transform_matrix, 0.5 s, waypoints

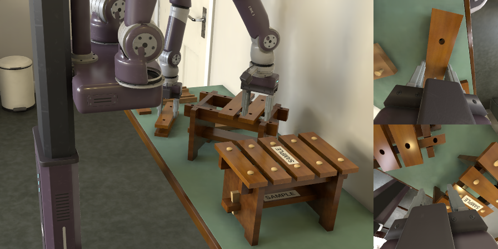R 400 -215 253, 0 1 -100, 72 -70 -1, 56. L 301 286 48, 0 0 -100, -87 50 0, 49. Base. Camera -278 -1428 842, 33 85 -42, 94 -34 5
right matrix: 0.698 0.716 0.000 0.400 0.716 -0.698 0.007 -0.215 0.005 -0.005 -1.000 0.253; gripper: 0.056
left matrix: -0.499 -0.866 -0.003 0.301 -0.866 0.499 -0.002 0.286 0.003 0.002 -1.000 0.048; gripper: 0.049
base: 0.000 0.000 0.000

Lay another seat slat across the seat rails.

right matrix: 0.698 0.716 -0.001 0.400 0.716 -0.698 0.009 -0.216 0.006 -0.007 -1.000 0.253
left matrix: -0.593 -0.805 -0.008 0.328 -0.805 0.593 0.002 0.207 0.003 0.008 -1.000 0.196; gripper: 0.039
